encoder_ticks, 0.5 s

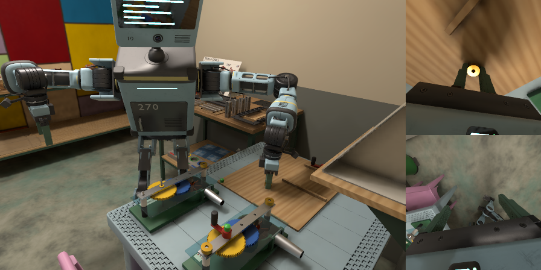R joints 142 81 -99 125 -81 97 -82, 393 -388 932, 1 0 -100, -81 -58 -1, 110. L joints 129 72 -120 104 86 -67 -76, 459 440 742, 0 0 -100, 95 -30 0, 26. Torso joints 339. Base. Camera 1263 96 1308, -91 9 -40, 9 100 2
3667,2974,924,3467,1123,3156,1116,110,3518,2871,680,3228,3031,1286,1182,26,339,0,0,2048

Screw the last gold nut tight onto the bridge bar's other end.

3666,2974,923,3466,1122,3156,1115,110,3543,2852,713,3255,3047,1233,1354,16,339,0,0,2048
